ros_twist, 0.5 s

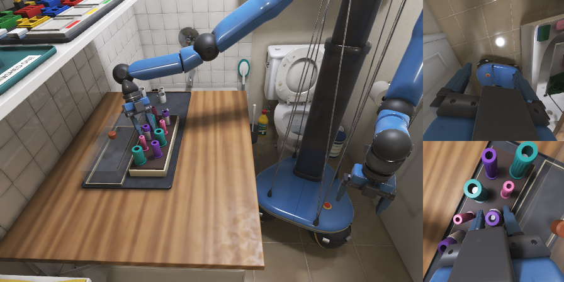R 529 -601 84, 24 44 -87, 88 -48 0, 43. L 511 149 54, 0 0 -100, 0 -100 0, 94. Camera 1078 -10 683, -66 -37 -66, -46 89 -4

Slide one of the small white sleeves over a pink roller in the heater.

right_twist: {linear: {x: -0.014, y: -0.004, z: 0.105}, angular: {x: 0.00, y: 0.00, z: -0.05}}
right_gripper: {position: 0.043}
left_twist: {linear: {x: 0.000, y: 0.000, z: 0.000}, angular: {x: 0.00, y: 0.00, z: 0.00}}
left_gripper: {position: 0.094}
